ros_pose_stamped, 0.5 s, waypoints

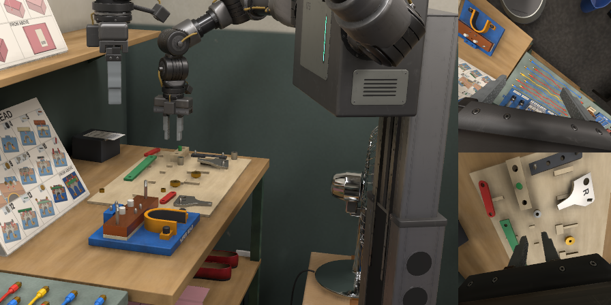R 391 -582 109, 0 1 -100, -92 40 0, 28. L 572 272 422, 0 0 -100, 0 100 0, 110. Base. Camera 580 1498 665, -17 -95 -28, -99 16 3
right_pose: {position: {x: 0.3907, y: -0.5822, z: 0.1090}, orientation: {x: -0.549, y: 0.836, z: 0.003, w: 0.003}}
right_gripper: {position: 0.0282}
left_pose: {position: {x: 0.5716, y: 0.2717, z: 0.4217}, orientation: {x: 0.000, y: -1.000, z: 0.000, w: 0.001}}
left_gripper: {position: 0.1100}
base: {forward: 0.0000, left: 0.0000, turn_left: 0.000}

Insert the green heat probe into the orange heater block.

right_pose: {position: {x: 0.3604, y: -0.6786, z: 0.0750}, orientation: {x: -0.549, y: 0.836, z: 0.000, w: 0.000}}
left_pose: {position: {x: 0.5717, y: 0.2722, z: 0.4213}, orientation: {x: 0.000, y: -1.000, z: 0.000, w: 0.001}}
